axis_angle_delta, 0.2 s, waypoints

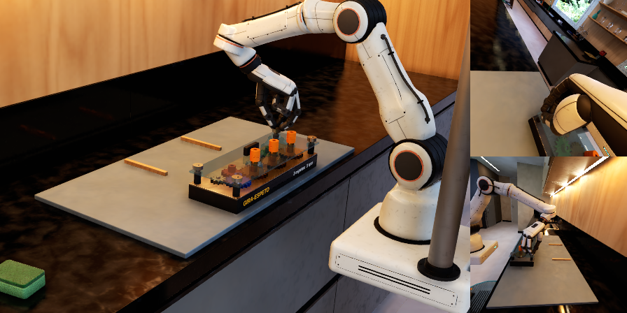R 559 -200 120, -3 -4 -100, -76 -64 5, 0, tips 24 58 173, 33 76 176, 8 85 178, -14 60 80, -31 59 72. Base. Camera -362 1471 736, 50 -79 -36, -83 -55 5

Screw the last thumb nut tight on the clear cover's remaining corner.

position: -0.2 0.2 -0.6; rotation: 0.62 0.78 0.11 0.7; gripper: 0.0; thumb: -0.1 -0.2 0.0; index: 0.0 0.6 0.0; middle: 0.1 -0.1 -0.2; ring: -0.1 0.0 0.5; little: 0.1 -0.1 0.4
base: 0.0 0.0 0.0
